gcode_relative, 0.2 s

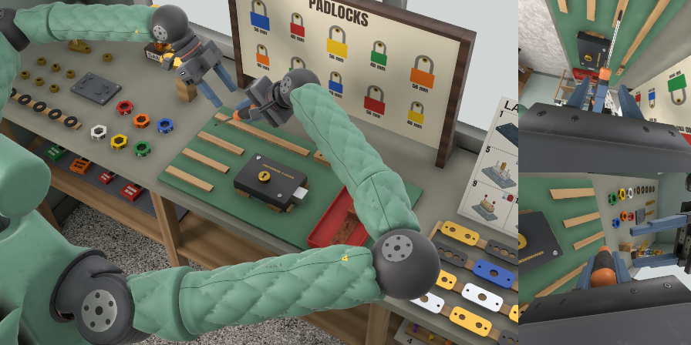R 654 -153 186, -1 73 -69, 0 69 73, 29. L 653 -93 217, 0 -64 -77, 100 1 -1, 52. Camera -283 -877 1361, 52 39 -76, 54 -84 -6

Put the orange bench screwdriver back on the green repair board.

T1 G91 G1 X0.0 Y0.2 Z0.0 A0.0 B0.0 C0.0 S0.9
T2 G91 G1 X0.2 Y-0.2 Z-0.3
